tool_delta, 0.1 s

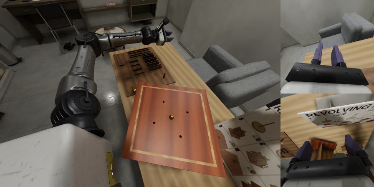R 440 275 87, 0 100 0, 33 0 -95, 94. L 197 346 664, 92 19 34, 21 49 -85, 28. Base. Head 71 58. Camera 575, 0 85 53, 100 0 0

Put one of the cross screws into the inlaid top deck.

R500500500 L493482494507513523500 B500500500
